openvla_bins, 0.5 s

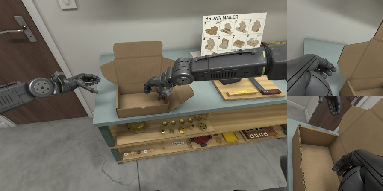R 42 -2 590, -3 66 75, -77 -49 41, 50, tips 13 8 104, 18 71 105, 3 70 105, -10 71 102, -23 73 92. L -206 -46 580, 85 30 44, 14 69 -72, 72, tips 12 3 104, 18 -81 105, 4 -81 105, -11 -82 102, -23 -80 90. Base. Head -8 49. Camera 545, 0 -66 -75

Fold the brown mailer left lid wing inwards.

132 153 177 134 125 116 169 128 128 128 128 129 128 128 128 128 128 129 128 128 128 128 138 109 141 146 185 104 227 128 128 128 128 128 128 128 128 128 128 128 128 128 128 128 128 128 128 128 128
